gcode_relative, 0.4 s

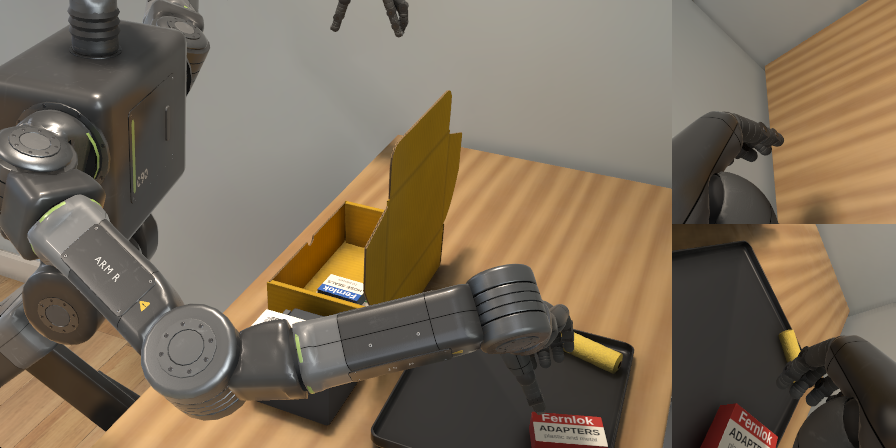R 645 -205 104, 36 7 -93, -5 100 6, 56, tips 15 11 124, 21 83 126, 4 82 126, -13 82 121, -28 84 109. L 316 465 302, 0 0 -100, -100 0 0, 96, tips 15 12 123, 21 -106 124, 4 -106 125, -13 -107 122, -28 -104 102. Base. Camera 563 -978 753, -18 84 -51, 98 21 1

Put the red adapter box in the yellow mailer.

T1 G91 G1 X35.9 Y5.6 Z-3.9 A-2.1 B-5.0 C2.4 S56.6
T2 G91 G1 X0.6 Y0.7 Z-0.5 A0.0 B0.1 C0.0 S96.0
